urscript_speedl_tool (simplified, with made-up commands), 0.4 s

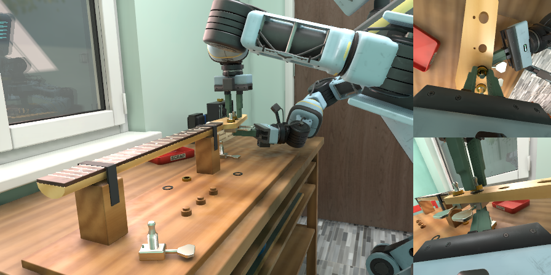R 86 188 1035, -98 -11 -16, -16 -1 99, 0. L 82 128 1035, 1 100 1, 89 0 -46, 22. Base. Camera 286, -1 19 98, 100 5 0

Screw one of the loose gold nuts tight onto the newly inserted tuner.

right: speedl(in_tool([0.000, 0.000, 0.000, 0.00, 0.00, 0.00]), a=5)
right: rq_move(255)
left: speedl(in_tool([0.001, 0.001, 0.001, 0.02, -0.01, 1.46]), a=5)
left: rq_move(255)
set_base([0.000, 0.000, 0.000])
